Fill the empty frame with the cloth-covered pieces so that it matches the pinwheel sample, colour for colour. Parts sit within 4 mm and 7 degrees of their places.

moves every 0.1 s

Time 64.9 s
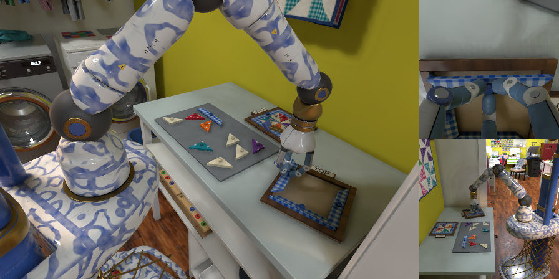C534 R562619382499600500591501541009t500488646i511506647m489506646e499508372

R499504497501500500500
R499506497
R500506499
R500507500
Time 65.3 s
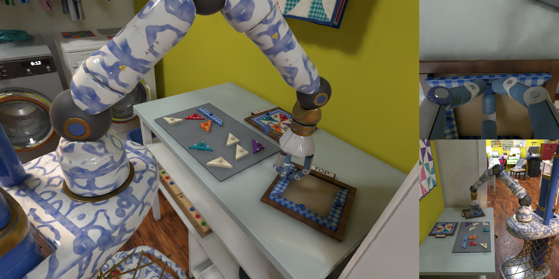C534 R562622382499600501591501541009t500488646i511506647m489506646e500509372

R500507500
R499507500
R498506500
R498506500
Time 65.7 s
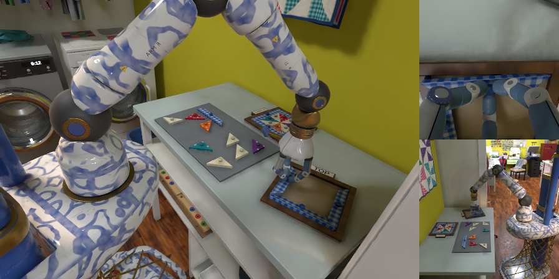C534 R562624381499600501591500541009t500489645i511508647m489507647e501509372

R499506500t500503499m507495496
R499506501
hold
hold
R499503501
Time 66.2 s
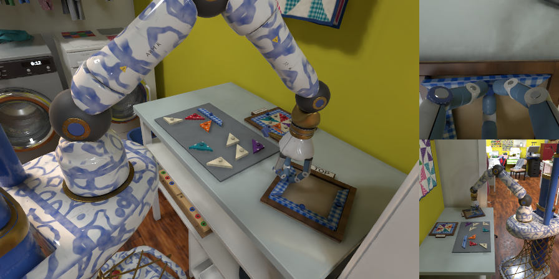C534 R562624381499600501591500541009t500490645i511508646m488507647e501510372

R499499501
R499496501t500502500i493493496m508496496
R498492500
R499491500
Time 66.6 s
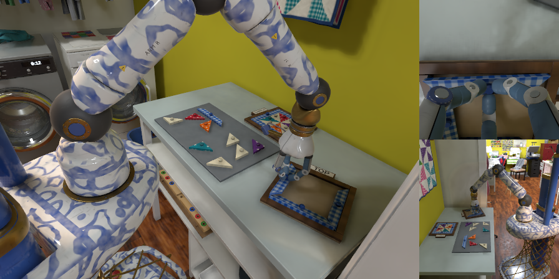C534 R562622381499600501591501541009t500487647i512506647m489506646e500509372

R500492500
R501495500
hold
R500499500
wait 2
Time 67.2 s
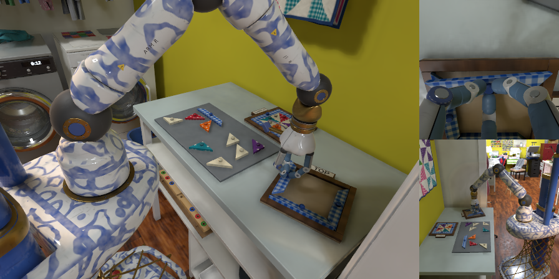C534 R562620382499600501591500541009t500487647i512506647m490506646e499508371

hold
R501502500501503499500
R501504500502505498500t500505498i492496496
R501504500502504498500
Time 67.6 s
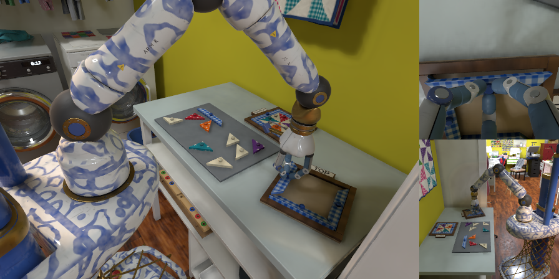C534 R562621382501600502593499538009t500487647i512506647m490506646e499508371

R500504500501502499500
R500506501
R500508501
R500507500
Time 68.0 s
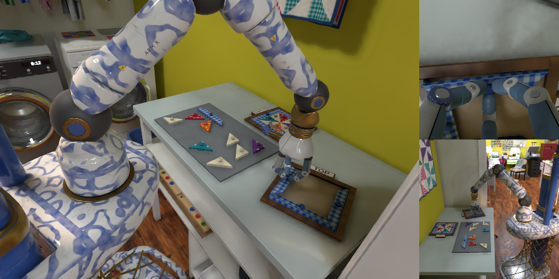C534 R562623382501600503593498536009t500488646i511507647m489507646e500508371

R499506499
R498507500
R498507501
hold
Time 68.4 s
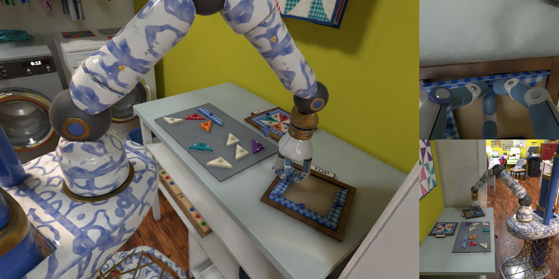C534 R562624381502600503593497536009t500491645i511508647m488508647e500509371

Rt500501500
hold
hold
R499503501
R499499501t500500501m509496496
